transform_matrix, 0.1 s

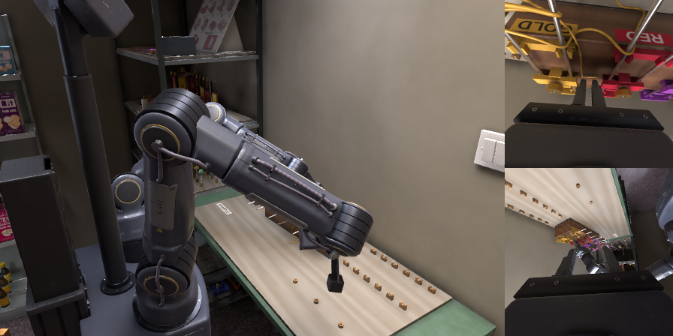R 368 -318 1082, 37 70 -62, -89 46 -1, 50. L 658 6 925, 61 6 -79, -10 100 0, 10. Base. Camera -76 -825 1522, 45 81 -37, 87 -49 -2
right matrix: -0.279 -0.888 0.366 0.368 -0.551 0.460 0.696 -0.318 -0.786 -0.007 -0.618 1.082; gripper: 0.050
left matrix: -0.786 -0.098 0.611 0.658 -0.078 0.995 0.059 0.006 -0.614 -0.001 -0.790 0.925; gripper: 0.010
base: 0.000 0.000 0.000

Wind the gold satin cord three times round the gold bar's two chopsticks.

right matrix: -0.279 -0.888 0.366 0.368 -0.552 0.460 0.696 -0.318 -0.786 -0.008 -0.618 1.082
left matrix: -0.797 -0.098 0.596 0.655 -0.080 0.995 0.057 0.005 -0.599 -0.003 -0.801 0.942
